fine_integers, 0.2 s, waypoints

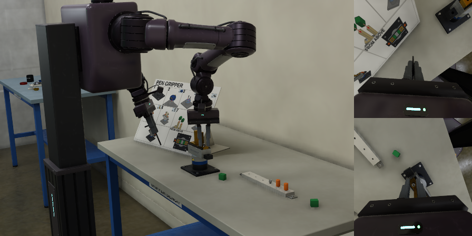R 373 -65 116, 0 -1 -100, -88 47 0, 16. L 320 235 110, 25 -23 -94, -65 -76 1, 5. Base. Camera -551 -1636 621, 45 86 -22, 88 -47 -5
37331,-6508,11576,16143,-26910,77,1596,32047,23517,10959,27859,-10339,4878,460,0,0,0

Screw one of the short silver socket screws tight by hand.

37578,-6592,11621,22026,-22445,6,1596,32073,23527,10975,27867,-10343,4885,35,-8,-6,2
